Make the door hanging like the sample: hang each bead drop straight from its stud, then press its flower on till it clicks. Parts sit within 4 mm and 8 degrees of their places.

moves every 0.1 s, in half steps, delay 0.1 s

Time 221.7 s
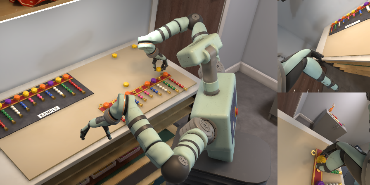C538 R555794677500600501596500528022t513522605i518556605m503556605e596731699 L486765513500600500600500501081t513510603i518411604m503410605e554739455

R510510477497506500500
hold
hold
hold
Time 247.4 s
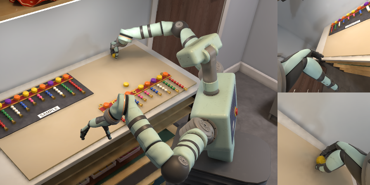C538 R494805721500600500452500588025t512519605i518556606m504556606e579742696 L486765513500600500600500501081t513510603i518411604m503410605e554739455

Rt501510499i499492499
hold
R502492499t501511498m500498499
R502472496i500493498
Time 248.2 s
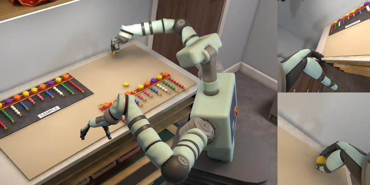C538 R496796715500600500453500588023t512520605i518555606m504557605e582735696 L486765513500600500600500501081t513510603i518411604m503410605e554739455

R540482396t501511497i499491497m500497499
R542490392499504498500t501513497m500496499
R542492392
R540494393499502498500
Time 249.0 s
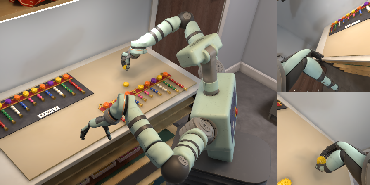C538 R512793669499600500456499590022t512521604i518554606m503556605e580724689 L486765513500600500600500501081t513510603i518411604m503410605e554739455

R540504393499504498500
R536504404
R533506417499502498500
R525512439
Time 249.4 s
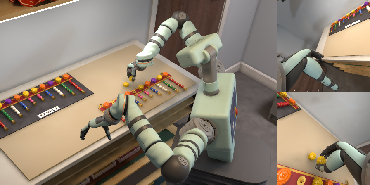C538 R520794649500600501458499591022t512521604i518554606m503556605e573721681 L486765513500600500600500501081t513510603i518411604m503410605e554739455

R517516461
R509510480t501511498i499492498m500497499
Rt501509498i499493498m500498499
hold
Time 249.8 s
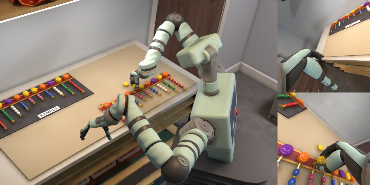C538 R523797639500600501459500591022t512520605i518554606m503556605e567721676 L485765513500600500600500501081t513510603i518411604m503410605e554739455

hold
hold
hold
R502496503
hold
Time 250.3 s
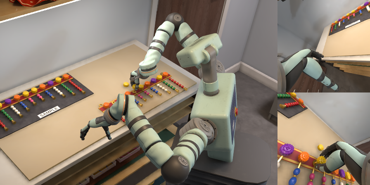C538 R523797639500600500459500591023t512520605i518555606m503556605e567721676 L486765513500600500600500501081t513510603i518411604m503410605e554739455

hold
hold
R502510499
R500522497
R500516500
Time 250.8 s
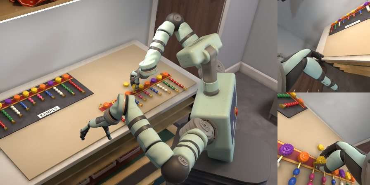C538 R523798639500600500458500591023t512520605i518555606m503556605e567722676 L486765513500600500600500501081t513510603i518411604m503410605e554739455

R500508503
R501502504
R504500505
R504500502
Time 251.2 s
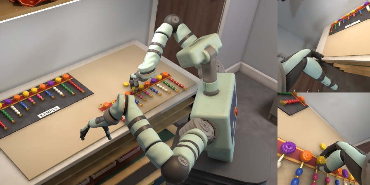C538 R523801639500600500459500591023t512520605i518554606m503556605e565723676 L485765513500600500600500501081t513510603i518411604m503410605e554739455

R503502500
hold
hold
hold
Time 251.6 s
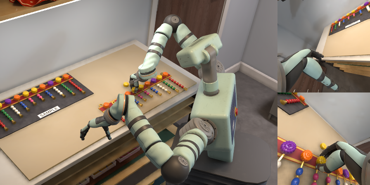C538 R523801639500600500458500591023t512520605i518554606m503556605e565724676 L485765513500600500600500501081t513510603i518411604m503410605e554739455

R503502500t500508499i500495499m500499500
R503506500t500503500i500498500
Rt500499500i500501500m500501500
Rt500499500i500501500m500501500
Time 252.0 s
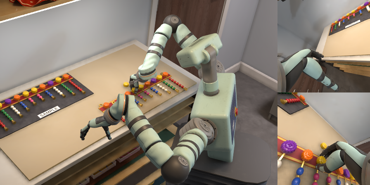C538 R523802639500600500459500591024t512520605i518555606m503556605e564724675 L486765513500600500600500501081t513510603i518411604m503410605e554739455

R504496502t500498500i500502500m500502500
R504492502t500498500i500502500m500503500
R503478500t500494500i500507500m500506500
R503464495i500508499m500506500
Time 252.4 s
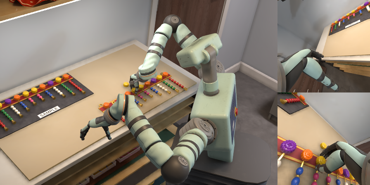C538 R523801639500600500458500591029t512517605i518558606m503559605e565724676 L485765513500600500600500501081t513510603i518411604m503410605e554739455

R512470480t501497499
R519486467500502500500
R513502474t501501500i500501500
R504512492
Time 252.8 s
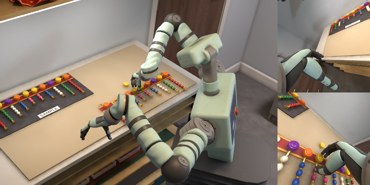C538 R525797634500600500459500591039t513513604i518565605m503564605e564721672 L486765513500600500600500501081t513510603i518411604m503410605e554739455

R501516502
R502516503
R504520502
R502524503i499499501
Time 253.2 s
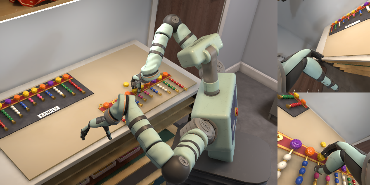C538 R525798633499600501459499591038t513514605i518565605m503564604e563722672 L486765512500600500600500501081t513510603i518411604m503410605e554739455

Rm500500502
R504522505m501501502
hold
R504520505
R504504505
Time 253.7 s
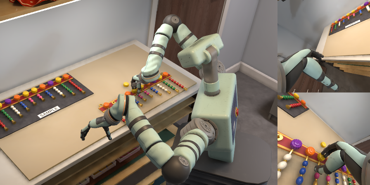C538 R525799633498600502459497591038t513514605i518565605m503564604e563722671 L486765512500600500600500501081t513510603i518411604m503410605e554739455

R502486509i499499501
R494484525m501502502
R489490537m500501500
R493506526i501500499m499499499
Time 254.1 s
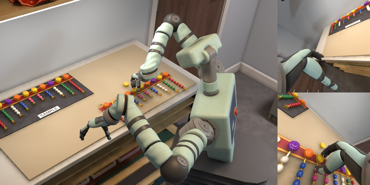C538 R524797637500600501459500591038t513514605i517564606m504566606e566721675 L485765513500600500600500501081t513510603i518411604m503410605e554739455

R499518508m499499499
R501522502
R501518502
R501510502
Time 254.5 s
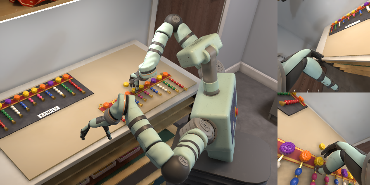C538 R523801639501600500459500591038t513514605i518564605m503565605e565724675 L486765513500600500600500501081t513510603i518411604m503410605e554739455

hold
hold
hold
Rt500503500i500498500m500497500
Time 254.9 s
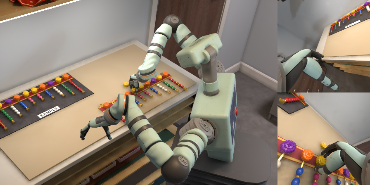C538 R523802639500600500459500591038t513514605i518564605m503565605e564724675 L486765513500600500600500501081t513510603i518411604m503410605e554739455

Rt500505500i500496500m500495500
Rt500505500i500496500m500495500
Rt500505500i500496500m500495500
Rt500505500i500496500m500495500
Rt500499500i500496501m500495500
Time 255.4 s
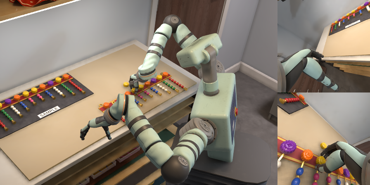C538 R523802639500600500459500591028t513519605i518559605m503558605e564724675 L486765513500600500600500501081t513510603i518411604m503410605e554739455

Rt500499500i500496501m500494500
Ri500495500m500499500
Ri500493499
Rt500504499i500497499m500498499
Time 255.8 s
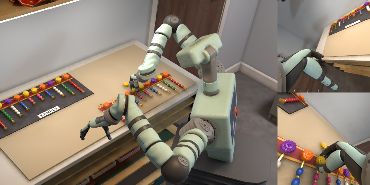C538 R523802639500600500459500591025t513517605i518555606m503556606e564724675 L485765513500600500600500501081t513510603i518411604m503410605e554739455

Rt500508499i499496499m500496499
Rt500511498i499494498m500495499
Rt500510498
R503494500t500509498
R503492500
Ri500493498
Rt500510498i500492498m501495498
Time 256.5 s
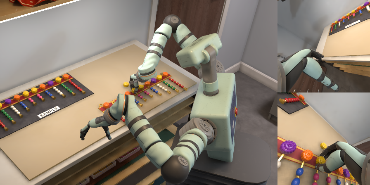C538 R523802639500600500459500591023t513519605i518554606m504555606e565724675 L486765513500600500600500501081t513510603i518411604m503410605e554739455

Rt500512498
Rt500512497
Rt500509498i499494498m500496498
R503496500t500503499i500498499m500498499
R503498500t500499500i500501500m500501500
Rt500499500i500501500
Rt500498500i500502500m500502500
R503496500t500497500i500502500m500502500
R501492502t500495500i500507500m500507500
R501480504t500491500i500512500m500512500
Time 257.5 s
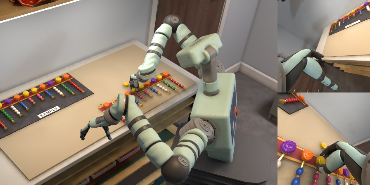C538 R523801639500600500459500591031t513515605i518559606m503559606e565724675 L486765513500600500600500501081t513510603i518411604m503410605e554739455

R498468507m500511499
R489464522500496500500t500496500m500506499
R474466538500494500500
R466480550500492500500
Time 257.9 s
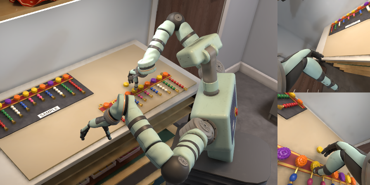C538 R519794644501600500457500590047t513509605i518569606m503569605e570721678 L486765513500600500600500501081t513510603i518411604m503410605e554739455

R464496554498492501500
R472508545500494503500
R483514529501496502500
R493508513
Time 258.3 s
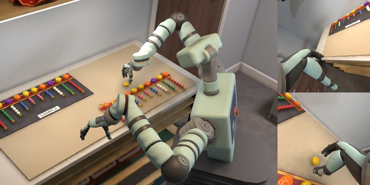C538 R513796653500600500453500588048t513509605i518569606m503569605e572724683 L486765513500600500600500501081t513510603i518411604m503410605e554739455

hold
hold
hold
R501518502t500504500i499497500m500497500
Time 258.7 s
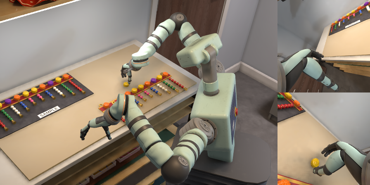C538 R512796654500600500452500588048t513509605i518569606m503569605e572724683 L486765513500600500600500501081t513510603i518411604m503410605e554739455

R500538503t500506500i499495500m500495500
R501538502t500506500m500495500
R503528500t500505500i500494500m500495500
Rt500505500i500493500m500495500
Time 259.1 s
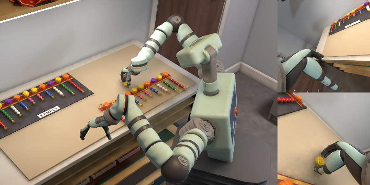C538 R512804654500600500452500588036t513515605i517564606m503564605e569728683 L485765513500600500600500501081t513510603i518411604m503410605e554739455

R504500502t500504500i500494500m500495500
Rt500505500i500493500m500495500
R503498500t499505500i500493500m500495500
Rt499505500i500493500m500495500
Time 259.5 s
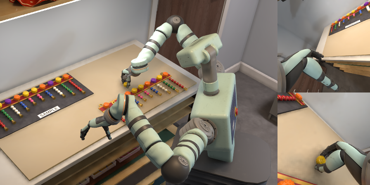C538 R512805654500600500452500588025t513519605i517556606m504558605e569728683 L486765513500600500600500501081t513510603i518411604m503410605e554739455

Rt500500499i500498499m500495499
Rt501505499i500495499m500499500
Rt501510498i500493498m500499499
Rt501515497i500491498m500498499
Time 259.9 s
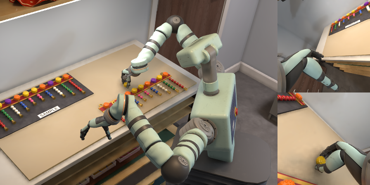C538 R512805654500600500452500588023t513519605i518554606m503556605e569728683 L486765513500600500600500501081t513510603i518411604m503410605e554739455

Ri500491497
R501494502m500497499
R502476499
R499456493i499491497
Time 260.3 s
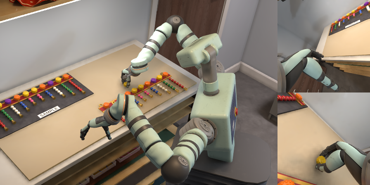C538 R512804654500600500452500588022t512520605i519554606m503556605e569728683 L486765513500600500600500501081t513510603i518411604m503410605e554739455

R492448471
R482452445500502500500
R474468426500506500500
R470484411500506500500
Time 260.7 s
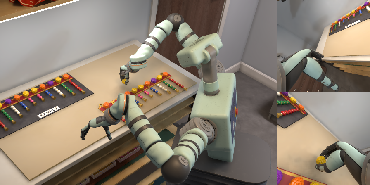C538 R508794643500600500454500589022t512520605i518554606m503556605e565722674 L486765513500600500600500501081t513510603i518411604m503410605e554739455

R469494407500504500500
R470498411498504501500
R475502420498504501500
R479506432
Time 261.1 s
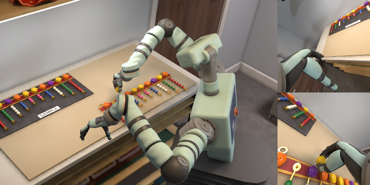C538 R501794623501600500458500591022t512520605i518554606m503556605e554723657 L485765513500600500600500501081t513510603i518411604m503410605e554739455

R484510451498502501500
R491512469
R496508485
Rt503513497
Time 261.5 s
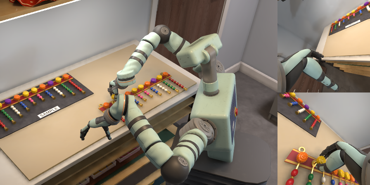C538 R498797615501600500459500591022t512520605i518554606m503556605e550726649 L485765513500600500600500501081t513510603i518411604m503410605e554739455

hold
R504496502
hold
hold
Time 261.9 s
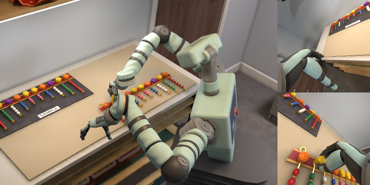C538 R498797615500600500458500591022t513520605i518554606m503556605e550726649 L486765513500600500600500501081t513510603i518411604m503410605e554739455

R503508500
R502518499
R500514500501502502500e490520500
R500506503
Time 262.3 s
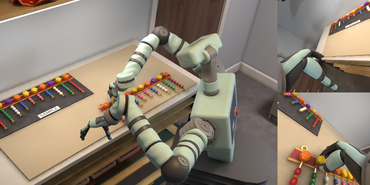C538 R498799614500600500459500591022t514520605i518554606m503556605e549727649 L486765513500600500600500501081t513510603i518411604m503410605e554739455

R501502504500500500500
R504500505
R505500503
R503502500
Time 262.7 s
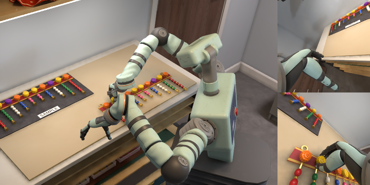C538 R498800615500600500459500591022t514520605i518554606m503556605e548729650 L486765513500600500600500501081t513510603i518411604m503410605e554739455

hold
R503498500t500513497
hold
hold
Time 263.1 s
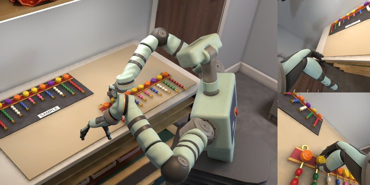C538 R498801615500600500459500591022t513521605i518554606m503556605e548729649 L485765513500600500600500501081t513510603i518411604m503410605e554739455

R503502500t501509498i499493498
R501506502t501503500i500498500m500499500
Rt500499500i500501500m500501500
Rt500499500i500501500
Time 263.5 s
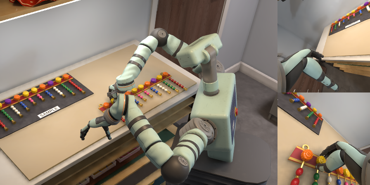C538 R498802615500600500459500591024t513519605i518555606m503556605e548730649 L485765513500600500600500501081t513510603i518411604m503410605e554739455

R504494502t500499500i500502500m500502500
R504490502t500498500i500502500m500503500
R504478499t500495500i500507500m500506500
R506468495t500494500i500508500m500507500
